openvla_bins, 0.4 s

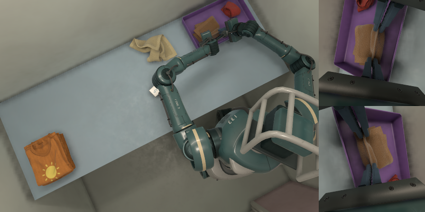R 339 -411 1275, -43 -23 88, -38 -83 -40, 4. L 253 -367 1270, 4 -45 89, 38 83 40, 5. Base. Camera 2061, 0 -13 -99

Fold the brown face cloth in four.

127 128 131 127 129 128 11 128 128 131 127 129 128 11 128 128 128
